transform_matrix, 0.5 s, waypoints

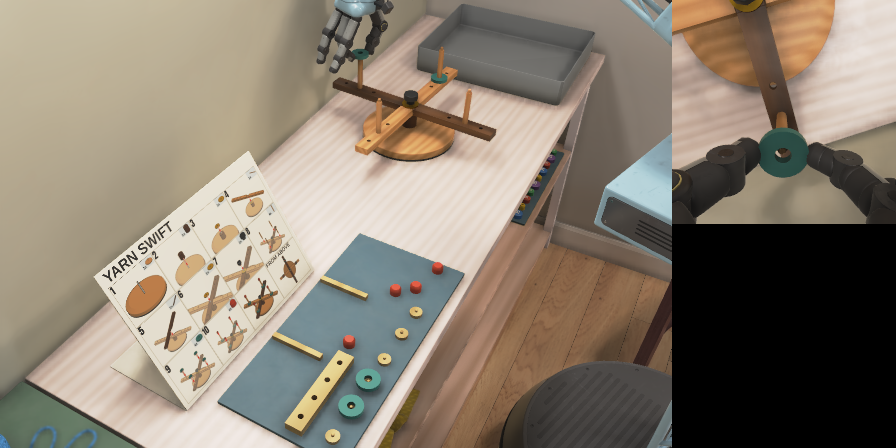R 951 -7 195, -1 1 -100, 10 99 1, 34, tips 0 -31 175, 30 103 173, 0 27 177, -30 96 176. Base. Camera -171 1125 1006, 55 -52 -65, -69 -73 -1
matrix: -0.995 0.100 -0.006 0.951 0.100 0.995 0.013 -0.007 0.008 0.012 -1.000 0.195; gripper: 0.034; thumb: 0.000 -0.031 0.175; index: 0.030 0.103 0.173; middle: 0.000 0.027 0.177; ring: -0.030 0.096 0.176
base: 0.000 0.000 0.000

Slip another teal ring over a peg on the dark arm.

matrix: -0.995 0.100 -0.006 0.950 0.100 0.995 0.013 -0.007 0.007 0.012 -1.000 0.142; gripper: 0.020; thumb: 0.000 -0.021 0.173; index: 0.030 0.108 0.170; middle: 0.000 0.012 0.173
